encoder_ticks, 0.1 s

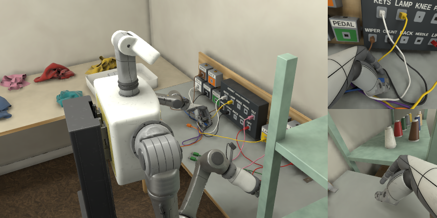R joints 0 5 -43 120 -50 -94 121, 502 -141 923, 68 18 -71, 26 -97 0, 12, tips 15 31 134, 17 71 135, 7 47 80, -11 43 71. L joints -1 62 -21 96 70 -22 40, 565 478 816, 21 -61 -77, -94 -33 0, 12, tips 15 -31 134, 16 -71 135, 7 -47 80, -10 -43 72. Torso joints 789. Base. Camera -159 -1010 1916, 26 81 -52, 94 -33 -4
2042,2107,1555,3408,1478,975,3422,12,15,31,134,17,71,135,7,47,80,-11,43,71,2035,2753,1806,3142,2845,1801,2502,12,15,-31,134,16,-71,135,7,-47,80,-10,-43,72,789,0,0,2048

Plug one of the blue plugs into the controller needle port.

2042,2106,1554,3406,1478,976,3423,12,15,30,134,17,70,136,7,47,80,-11,43,70,2071,2799,1766,3103,3046,1808,2326,12,15,-30,135,16,-71,135,7,-47,81,-10,-43,72,790,0,0,2048
